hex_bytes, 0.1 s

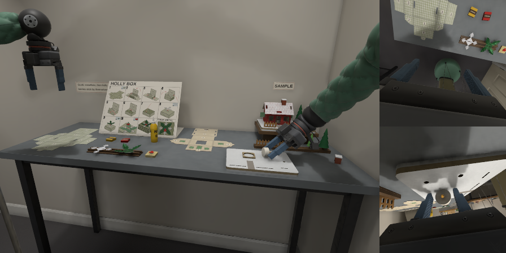R 297 300 700, -73 68 1, -1 0 -100, 50. L -517 66 744, 0 100 0, 98 0 -20, 110. Base. Camera 334, 0 28 96, 100 0 0

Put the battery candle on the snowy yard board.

8068088078038127FAB40800800800800800800000800800800
